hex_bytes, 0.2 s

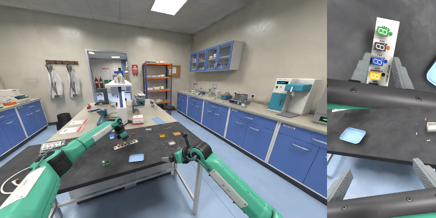R 49 431 524, -54 57 62, 76 1 65, 110. L -278 501 747, 29 94 20, 57 0 -82, 39. Camera 553, 0 29 96, 100 0 0

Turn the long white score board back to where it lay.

80080080080080080001375778A8507668019BDBCF
